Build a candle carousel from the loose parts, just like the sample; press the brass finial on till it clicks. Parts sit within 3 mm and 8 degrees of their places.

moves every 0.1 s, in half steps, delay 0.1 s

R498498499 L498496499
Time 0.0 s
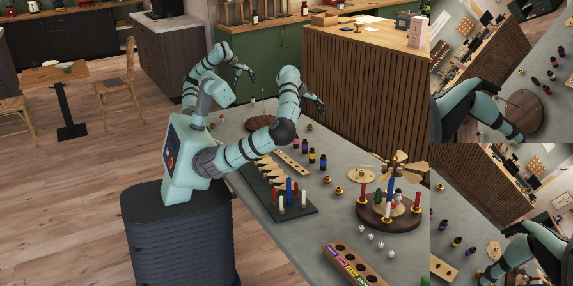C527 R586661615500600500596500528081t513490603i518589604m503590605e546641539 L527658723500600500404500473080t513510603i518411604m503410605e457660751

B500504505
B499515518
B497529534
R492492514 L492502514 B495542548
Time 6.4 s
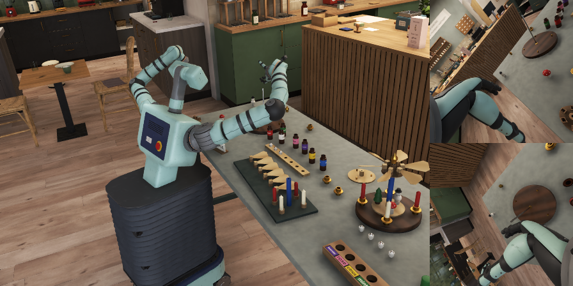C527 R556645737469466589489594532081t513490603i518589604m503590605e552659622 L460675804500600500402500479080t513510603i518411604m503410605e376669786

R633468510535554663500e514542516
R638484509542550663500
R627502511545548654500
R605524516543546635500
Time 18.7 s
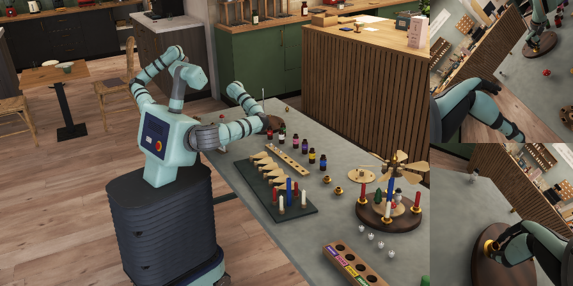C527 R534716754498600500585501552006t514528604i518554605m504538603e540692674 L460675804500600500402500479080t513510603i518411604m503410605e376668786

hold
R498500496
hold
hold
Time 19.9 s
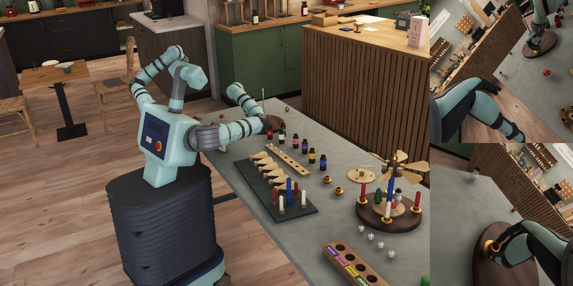C527 R534717754498600500586501552012t513525604i518557605m504541603e540693674 L460675804500600500402500479080t513510603i518411604m503410605e376668786

Rt500496500i500503500
Ri500499500m500511502
Ri500497500m500505501
hold
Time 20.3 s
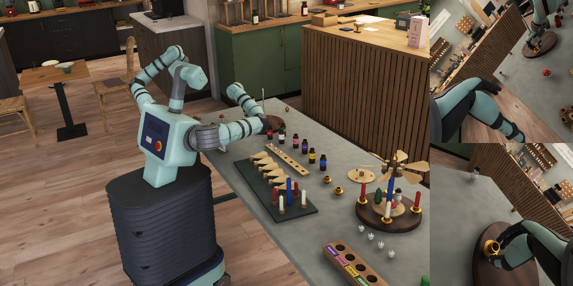C527 R534717754498600500586501552026t513520604i518561605m503557605e540693674 L460675804500600500402500479080t513510603i518411604m503410605e376668786

hold
R499494497
R499488497
R499478497
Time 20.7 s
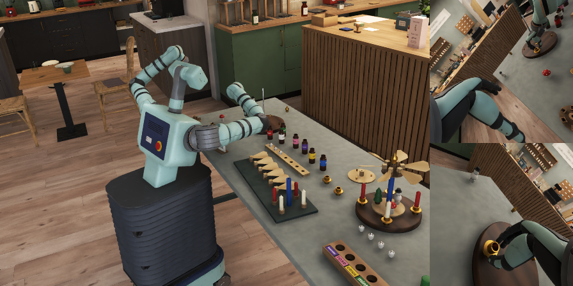C527 R534716754498600500585502552026t513520604i518559605m503558605e540692674 L460675804500600500402500479080t513510603i518411604m503410605e376668786

R498468496t500497500i500503500m500503500
R487464499501498498500
R476464497501496498500
R479464485500494500500
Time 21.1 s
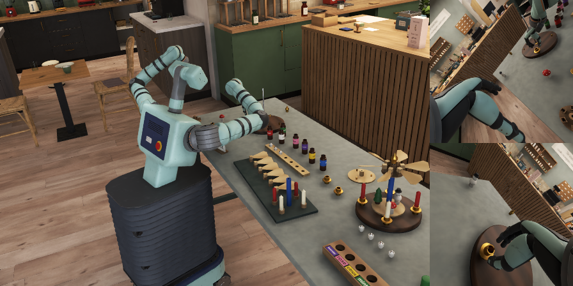C527 R530709754499600500584501554031t513517604i518561605m503561605e539688675 L460675804500600500402500479080t513510603i518411604m503410605e376668786

R490462468500492500500
R506460442500490500500
R519462420500490500500e539494437
R530466408499488502500
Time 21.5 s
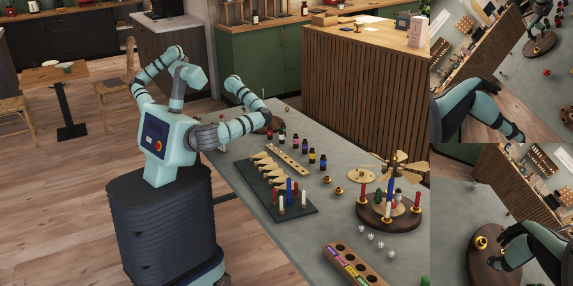C527 R532702743499600501581500559032t513517604i518561605m503561605e546684666 L460675804500600500402500479080t513510603i518411604m503410605e376668786

R536472405499486502500
R539476404500486500500
R541478405498488499500e527514408
R543478404497488501500e520520408
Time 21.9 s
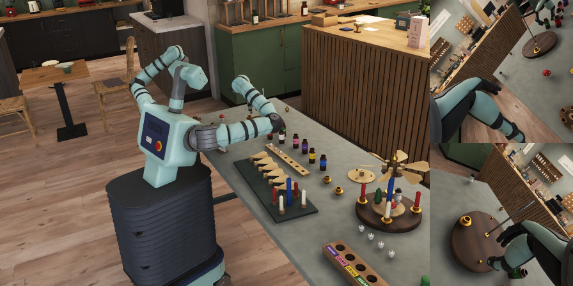C527 R541697723499600501574500567032t513517604i518561605m503561605e554684645 L460675804500600500402500479080t513510603i518411604m503410605e376669786

R544480403497486501500e513520407
R544482403500486500500e508522401
R544482403500486500500e500522406
R546484404497486501500e492520410
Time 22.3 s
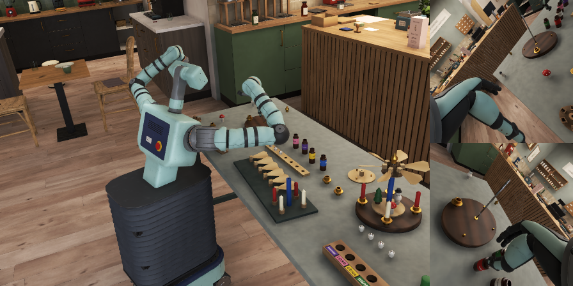C527 R550693702499600501567499575032t513517604i518561605m503561605e556689624 L460675804500600500402500479080t513510603i518411604m503410605e376669786

R546484404498486499500e486520413
R543482404498488499500e483520418
R543482404498488499500e478520425
R546482404500486500500e476520433
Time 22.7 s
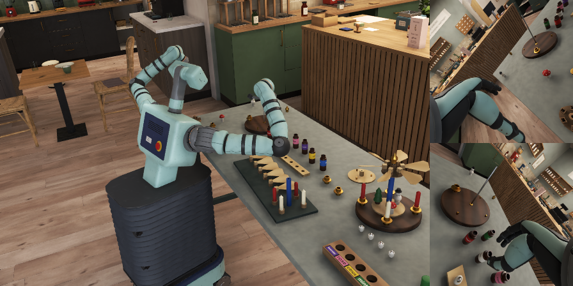C527 R561690682500600501559499581032t513517604i518561605m503561605e552693605 L460675804500600500402500479080t513510603i518411604m503410605e376669786

R546482404500486500500e474518439
R543482404498488499500e477514450
R540478407498488499500e479510458
R532480423498490499500e485506472
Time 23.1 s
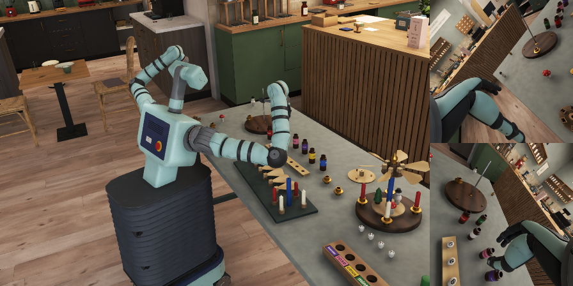C527 R570686662500600501550499587032t513517604i518561605m503561605e547696592 L460675804500600500402500479080t513510603i518411604m503410605e376669786

R522486443498492499500e490500482
R510492469e495498492
hold
hold
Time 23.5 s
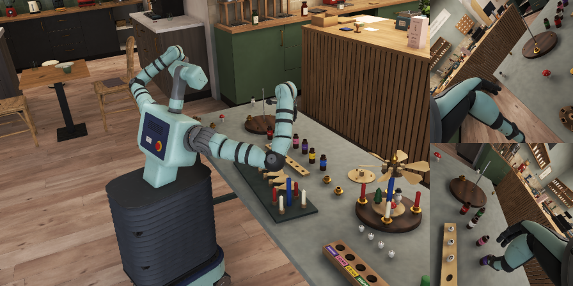C527 R573685654500600501547499588032t513517604i518562605m503561605e545696589 L460675804500600500402500479080t513510603i518411604m503410605e376668786

hold
hold
hold
R498498499
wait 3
B500500506
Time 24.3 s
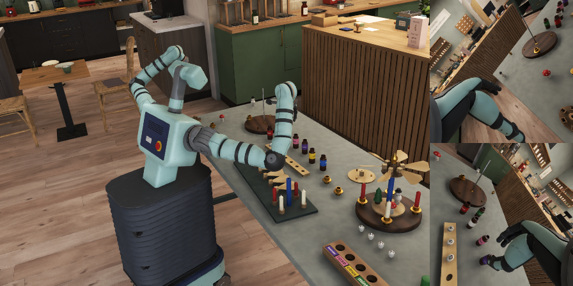C527 R574685654500600501547499588032t513517604i518562605m503561605e545696589 L460675804500600500402500479080t513510603i518411604m503410605e376668786

B499501520
B497501537
B496501550
B496502558
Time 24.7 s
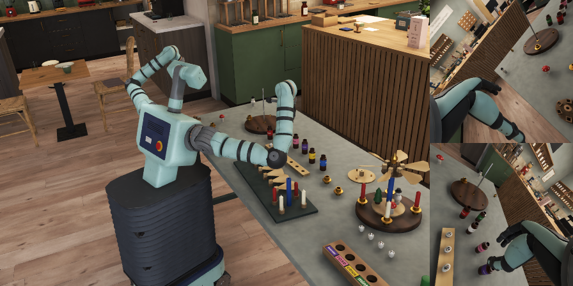C527 R572685667500600501540499592032t513517604i518562605m503561605e550696602 L447675806499600500404499471080t513510603i518411604m503410605e361668781

B496502559
B496501553
B497501540
B498501522
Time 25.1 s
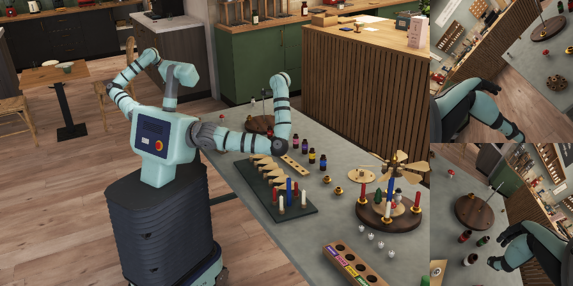C527 R565685692500600500524500597032t513517604i518562605m503561605e554696624 L418675809500600500410500455080t513510603i518411604m503410605e340668770

hold
hold
hold
hold
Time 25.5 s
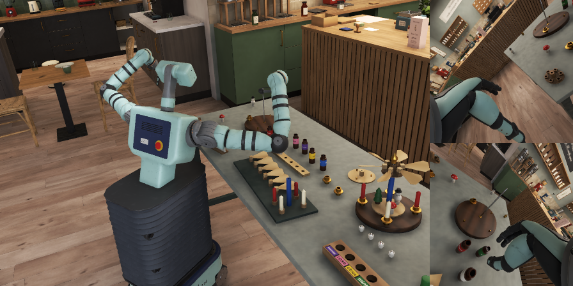C527 R565685695500600501521499598032t513517604i518562605m503561605e555696625 L415675809500600500412500453080t513510603i518411604m503410605e339668769

hold
hold
Re497482482
Re492460460
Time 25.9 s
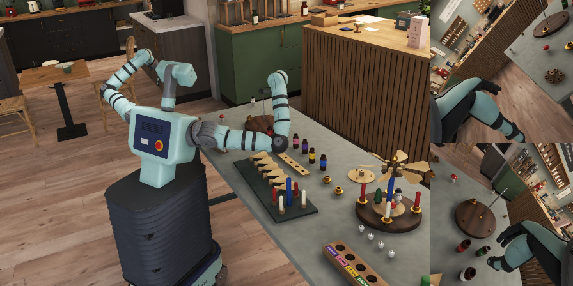C527 R564685695500600501521499598032t513517604i518562605m503561605e554694623 L415675809500600500412500453080t513510603i518411604m503410605e339668769

Re488448452
Re485446455
Re482442458
Re486458473
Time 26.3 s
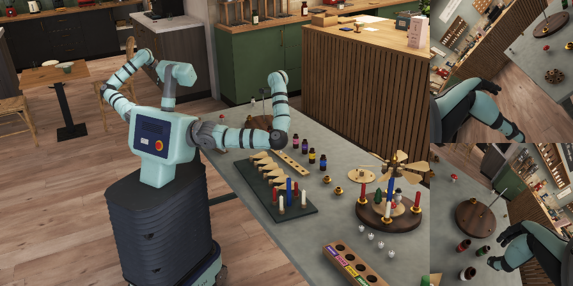C527 R564685695500600500521500598032t513517604i518562605m503561605e551682612 L415675808500600500412500453080t513510603i518411604m503410605e339669769

hold
hold
hold
hold
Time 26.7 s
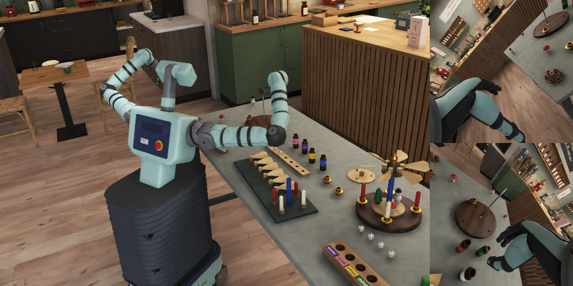C527 R564685695500600501521499598032t513517604i518562605m503561605e550680611 L415675809500600500412500453080t513510603i518411604m503410605e339668769

R517500485500508500500
R538506470500516500500
R558510453500522500500
R571514443500526500500
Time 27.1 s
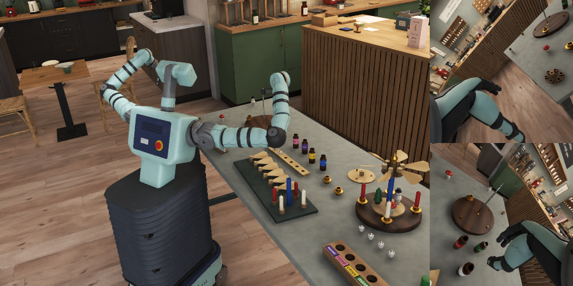C527 R570686691500600501529499596032t513517604i518562605m503561605e549684609 L415675809500600500412500453080t513510603i518411604m503410605e339668769

R574514435498528499500
R571512431498530499500
R568512429498532499500e493530489
R566512425499530497500e494532491
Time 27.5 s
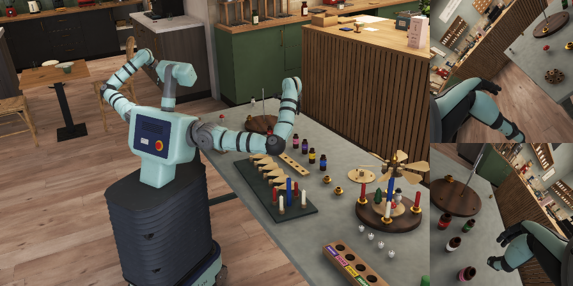C527 R587689677499600501549499587032t513517604i518562605m503561605e548691606 L415675808500600500412500453080t513510603i518411604m503410605e339668769

R564512424498530499500e494522491
R562510423498530499500e494516491
R559512421498530499500e494518494
R557512420498532499500
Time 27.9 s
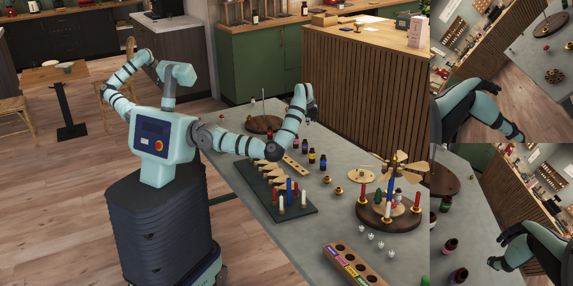C527 R602693661499600501568499574032t513517604i518562605m503561605e546696604 L415675808500600500412500453080t513510603i518411604m503410605e339668769

R555512419498532499500
R552512417497530498500
R550512416497530498500
R551512414498530499500
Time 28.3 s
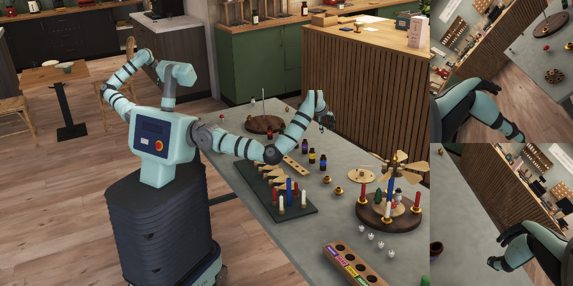C527 R614696643500600501583500556032t513517604i518562605m503561605e545697602 L415675808500600500412500453080t513510603i518411604m503410605e339668769

R549514415498530499500
R547514414498532499500e501500506
R545516413499532497500e503500507
R542520413498530496500
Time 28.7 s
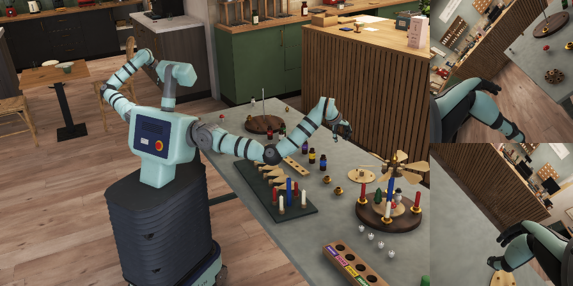C527 R626700625499600501594500535032t513517604i518562605m503561605e546697603 L415675808500600500412500453080t513510603i518411604m503410605e339668769

R540524414497530498500
R538526417498530499500
R530532429498528499500
R523536444497524498500
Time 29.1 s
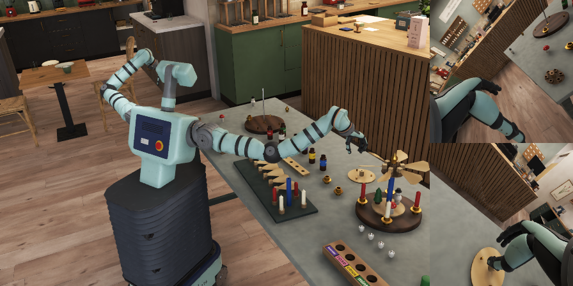C527 R635707607499600501599500514032t513517604i518562605m503561605e546694603 L415675808500600500412500453080t513510603i518411604m503410605e339668769

R512530465497516498500
R505522484498510499500
R500510496
hold
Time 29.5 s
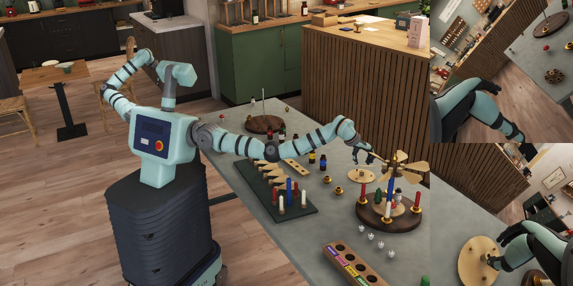C527 R638714600500600500600500503032t513517604i518562605m503561605e546695603 L415675808500600500412500453080t513510603i518411604m503410605e339668769

hold
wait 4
R497494501
R496494502
hold
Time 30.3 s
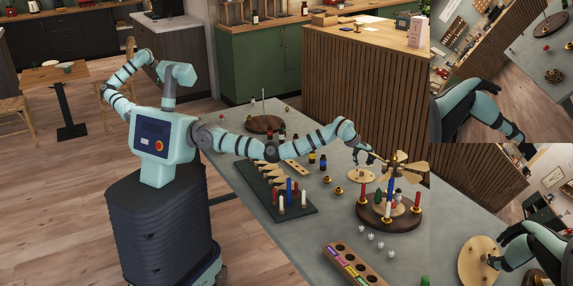C527 R638714600500600500600500503032t513517604i518562605m503561605e546695603 L415675808500600500412500453080t513510603i518411604m503410605e339668769

hold
hold
R496508495t500501500i500499500m500499500
R496520491
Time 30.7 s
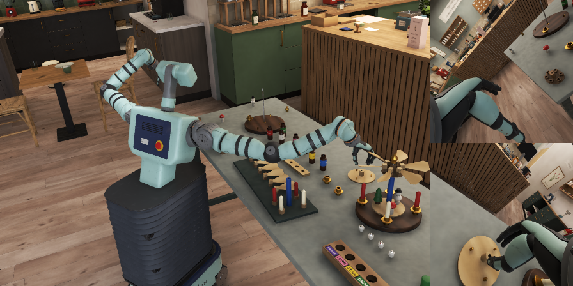C527 R637715600500600500600500503031t513517604i518561605m503561605e546695603 L415675808500600500412500453080t513510603i518411604m503410605e339668769

R496530491
R497536493
R498530496
R497520498
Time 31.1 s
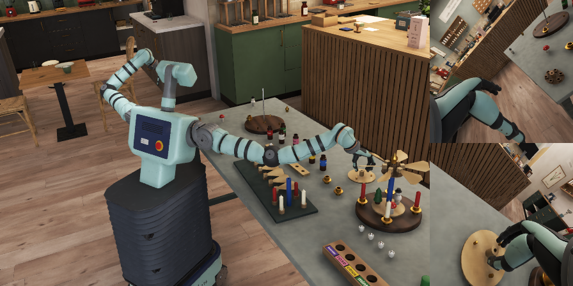C527 R638722599500600500600500503030t513518604i518561605m503560605e545700602 L415675808500600500412500453080t513510603i518411604m503410605e339668769

R497510498
hold
hold
Rt500502500i500497500m500497500
Rt500504500i500495500m500495500
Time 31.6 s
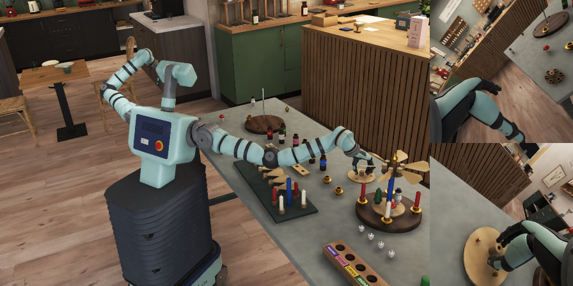C527 R637724599500600500600500503029t513518604i518560605m503560605e545701602 L415675808500600500412500453080t513510603i518411604m503410605e339668769

Ri500494500m500495500
Rt499504500i500494500m500495500
Rt499504500i500494500m500495500
R497496501i500494500m500495500
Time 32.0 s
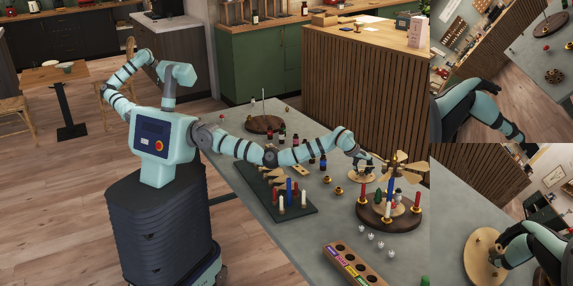C527 R637724599500600500600500503018t513523604i518553606m503554605e545701602 L415675808500600500412500453080t513510603i518411604m503410605e339668769

Rt500504500i500494500m500495500
Rt500504500i500497500m500495500
Rt500499500i500499499m500495500
Rm500495500
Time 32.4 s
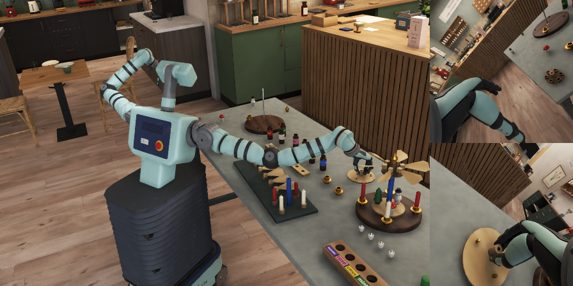C527 R637724599500600500600500503013t512524605i518551606m503548605e545701602 L415675808500600500412500453080t513510603i518411604m503410605e339668769

Rm500494500
Rt501506499i500496499m500499499
Rt501512497i499493498m500499498
Rt501513497
